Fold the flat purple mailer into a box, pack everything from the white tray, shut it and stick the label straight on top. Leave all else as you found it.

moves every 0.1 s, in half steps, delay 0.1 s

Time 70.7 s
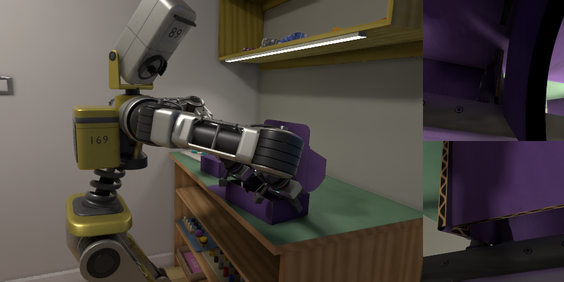C510 R573592479554577535445500584009e535528392 L545596533557576532451500587002e482519569

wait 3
R502512500
R502522500
R502530498
R502536498
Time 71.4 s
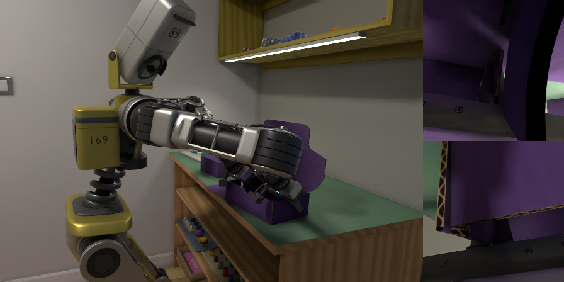C510 R573592479554577535446500584008e535528392 L545596533557576532451500587002e482519569

R502538498
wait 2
R502528498
R502520498
R502512498e500498500
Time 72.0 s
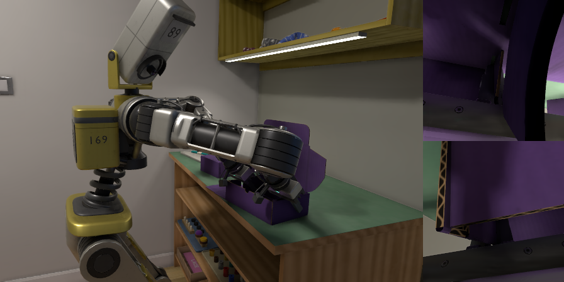C510 R573592479554576535446500584008e535529392 L545596533557576532451500587002e482519569

R502504498e500494500
hold
R502502498500498500504
hold
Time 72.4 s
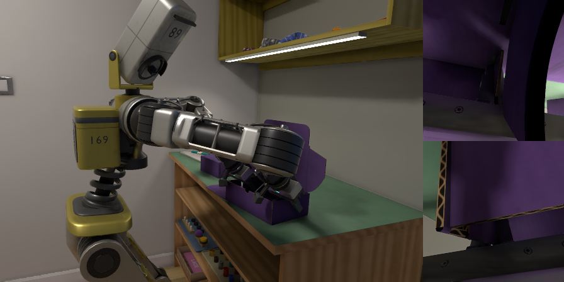C510 R573592479554576535446500584008e535528392 L545596533557576532451500587002e482519569

hold
hold
R505504497496500497500
R505506495493500497500
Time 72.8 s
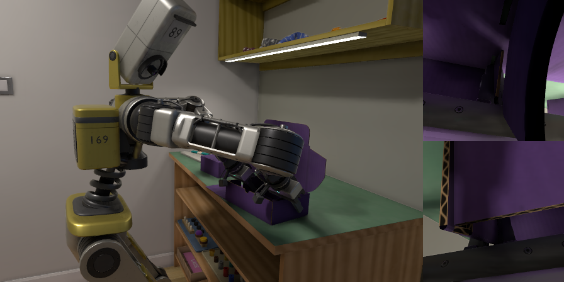C510 R573592479554576535445500584013e535528392 L545596533557576532451500587002e482519569

R505512495493500497500
R505520495
R505528495496502499500
R505534495
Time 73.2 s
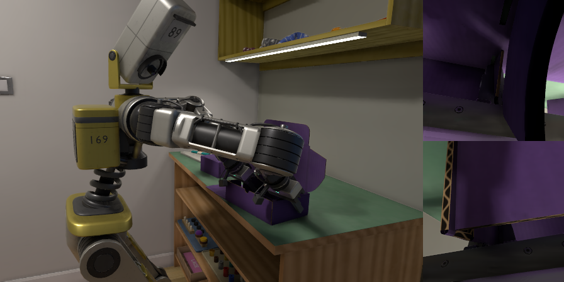C510 R573592479555576533444504583013e535528393 L545596533557576532451500587002e482519569

R505536495496502499500
hold
hold
hold
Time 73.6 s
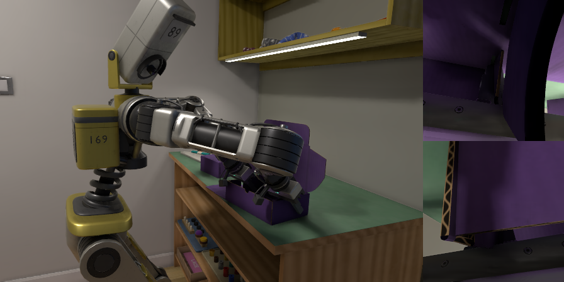C510 R573593479554577533444504583013e536528393 L545596533557576532451500587002e482519569

R507520495
R505512497501504496500
R506504499503504496500
R504500499505502497500
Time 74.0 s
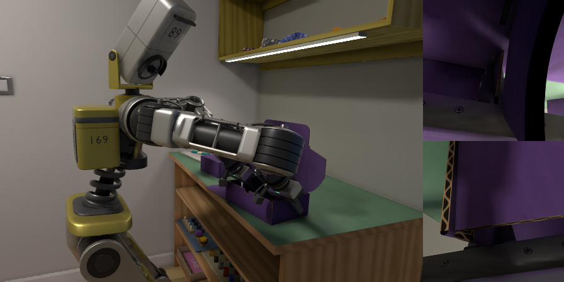C510 R573593479554578532445504583013e536528393 L545596533557576532451500587002e482519569

R506498501505502497500
hold
hold
hold
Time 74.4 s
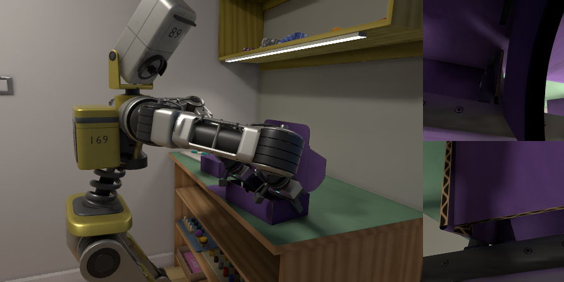C510 R573592479554577534445502584013e535528392 L545596533557576532451500587002e482519569

R504512499
R504522499
R502530498500500500500
R502538498
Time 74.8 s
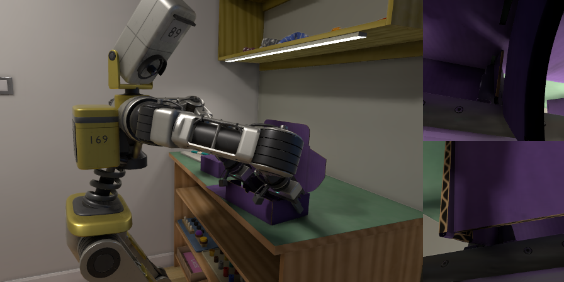C510 R573592479555577534445502584013e535528392 L545596533557576532451500587002e482519569

hold
hold
R505534497
hold
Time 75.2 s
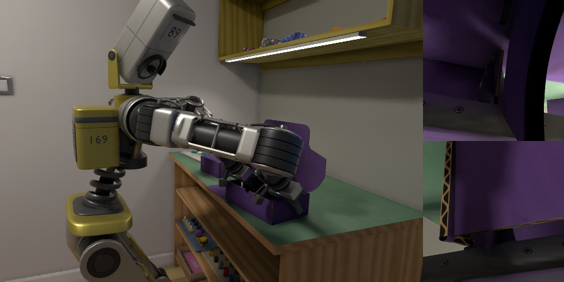C510 R573593479553578534445501583012e535528392 L545596533557576532451500587002e482519569

hold
R507536495497502493500
R507540495494502491500
R507540495
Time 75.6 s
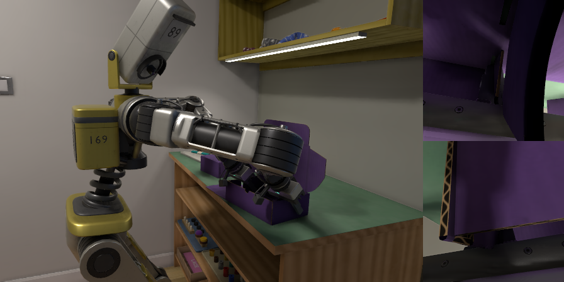C510 R573593479553578533445503583013e536528393 L545596533557576532451500587002e482519569

hold
hold
L501516504503498496500
L501512504500498500500
L502508502500498502500
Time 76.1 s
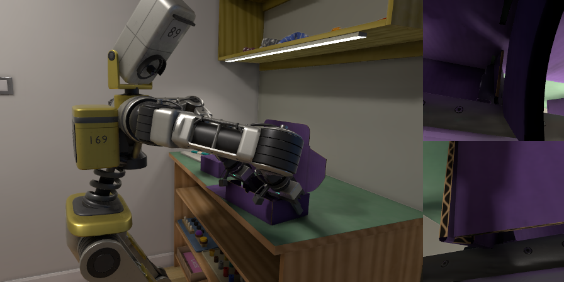C510 R573594479553578532444504583012e536528393 L545596533557576532451500587002e482519569

L502506502497498506500
R509538496502502492500 L502504502
hold
hold
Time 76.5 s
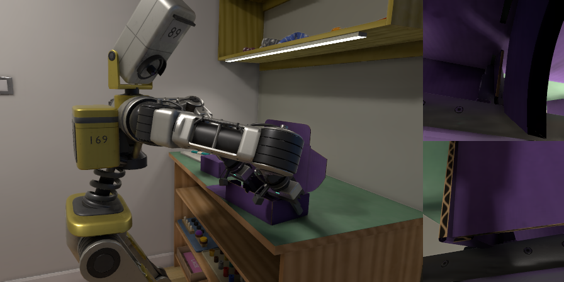C510 R573594479553578531444505583013e536528394 L545596533556577532451500587002e482519569

R504530501507502497500 L502506502500500502538
R503522505512502500500 L502502502497500504500
R503516505 L494480497494498509500
R504514501505502495496 L485452491491496515500
